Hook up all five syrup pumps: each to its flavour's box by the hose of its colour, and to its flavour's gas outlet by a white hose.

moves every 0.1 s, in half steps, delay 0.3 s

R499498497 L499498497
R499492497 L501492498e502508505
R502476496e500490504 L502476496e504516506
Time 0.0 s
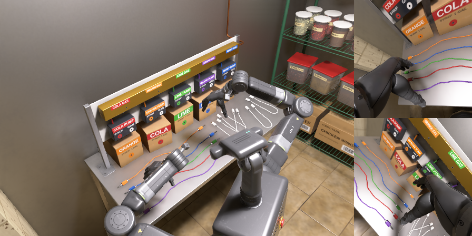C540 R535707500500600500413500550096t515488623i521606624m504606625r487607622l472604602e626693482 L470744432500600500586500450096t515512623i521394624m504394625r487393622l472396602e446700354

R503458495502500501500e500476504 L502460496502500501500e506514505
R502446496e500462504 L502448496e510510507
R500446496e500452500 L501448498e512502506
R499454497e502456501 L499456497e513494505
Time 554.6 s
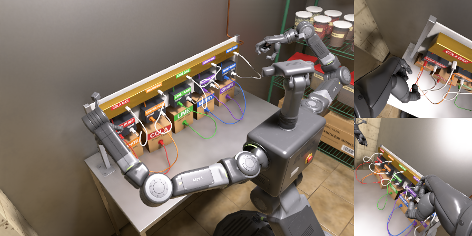C540 R598663551454588488413459529018t517524606i517570607m507543574r490540566l479539559e690689535 L429684448551569552585452481018t517476607i517430608m507456574r490460566l479461560e475679372

L537468499512528524500
L540470500512528524500
L543472500510528525500
L546474501510528525500
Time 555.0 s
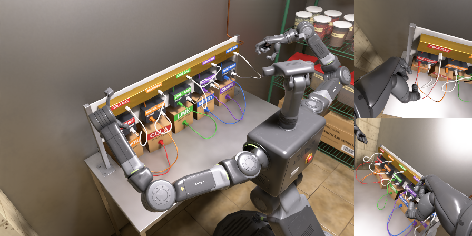C540 R598663551454588488413459529018t517524606i517570607m507543574r490540566l479539559e690689535 L436678448547574547587470461018t517476607i517430608m507456574r490460566l479461560e477681367

L548474502510528523500
L550476503510528523500
L550476503510528525500
L554478505510530525500
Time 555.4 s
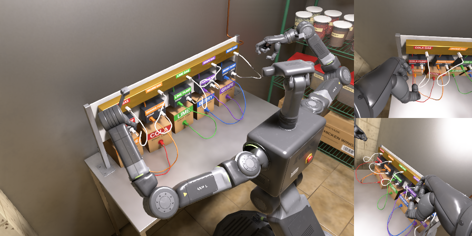C540 R598663551454588488413459529018t517524606i517570607m507543574r490540566l479539559e690689535 L445673447542579544581489442018t517476607i517430608m507456574r490460566l479461560e479683363

L556480504510530523500
L556482504510528523500
L556484504511528526500
L558484505511528526500
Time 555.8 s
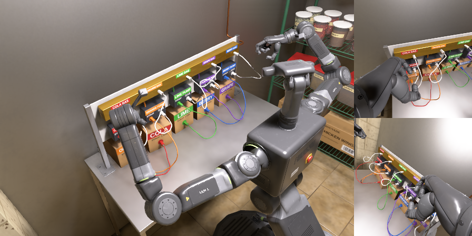C540 R598663551454588488413459529018t517524606i517570607m507543574r490540566l479539559e690689535 L455669448537583542569505428018t517476607i517430608m507456574r490460566l479461560e480684360

L557486507510528523500
L557488507510528523500
L553490507510528525500
L545492505509526522500
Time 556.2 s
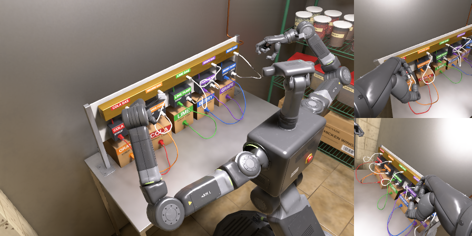C540 R598663551454588488413459529018t517524606i517570607m507543574r490540566l479539559e690689535 L468665448529586541548525416018t517476607i517430608m507456574r490460566l479461560e482686357

L536494505508524520500
L521496504506518514500
L510498503503512511500
L504500502502506505500
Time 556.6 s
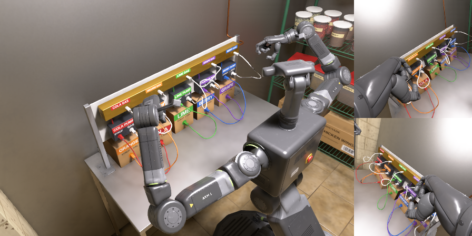C540 R598663551454588488413459529018t517524606i517570607m507543574r490540566l479539559e690689535 L478663449522588542525537411018t517476607i517430608m507456574r490460566l479461560e483687355

L499500502502502501500
hold
hold
hold
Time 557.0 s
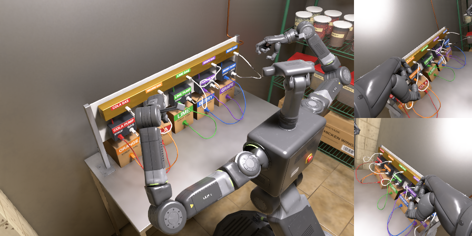C540 R598663551454588488413459529018t517524606i517570607m507543574r490540566l479539559e690689535 L481663450519588543516541410018t517476607i517430608m507456574r490460566l479461560e484687355

hold
hold
R498500504
hold
R498500504
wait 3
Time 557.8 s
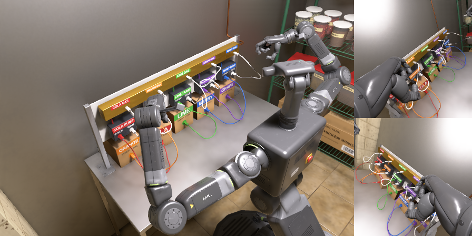C540 R598663551454588488413459529018t517524606i517570607m507543574r490540566l479539559e690689535 L481663450519588544516541410018t517476607i517430608m507456574r490460566l479461560e484687355

hold
hold
hold
hold
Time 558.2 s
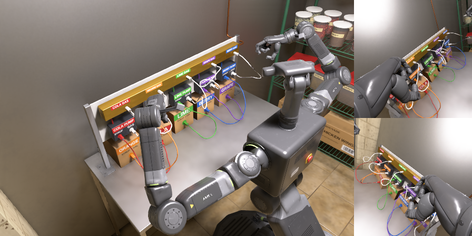C540 R598663551454588488413459529018t517524606i517570607m507543574r490540566l479539559e690689535 L481663450519588544516541410018t517476607i517430608m507456574r490460566l479461560e484687355

hold
hold
